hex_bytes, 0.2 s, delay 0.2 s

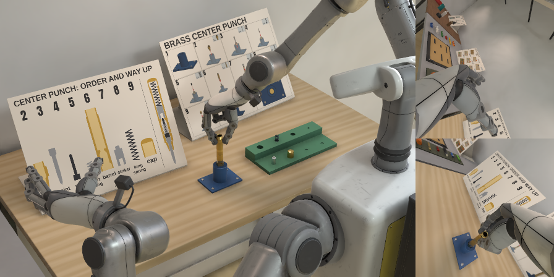R 26 936 1475, 0 100 -1, -96 0 26, 8, tips 16 38 134, 26 63 136, 7 62 135, -11 46 61. L -267 710 1021, -22 -7 97, 97 -13 21, 104, tips 9 10 133, 25 -112 135, 6 -113 135, -11 -113 131. Base. Camera 1072, 0 54 84, 100 1 0

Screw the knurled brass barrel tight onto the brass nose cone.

7FE7F88038028017F1F0F80D79582281284881C80382A80E800800800800800800800800800000800800800800800800800800800800800800800800800
